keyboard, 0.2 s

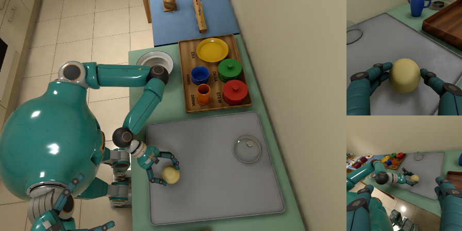R -278 637 81, 61 50 61, 54 30 -78, 126, tips 0 -75 146, 12 74 147, -12 74 147. L -103 899 216, 63 68 -38, -60 10 -80, 59, tips 0 41 146, 12 -32 147, -12 -39 147. Base. Camera 1761, -9 88 46, 100 10 0

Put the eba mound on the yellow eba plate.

L> d11 r15 w33 q3 x15 thumb 0 -2 -1
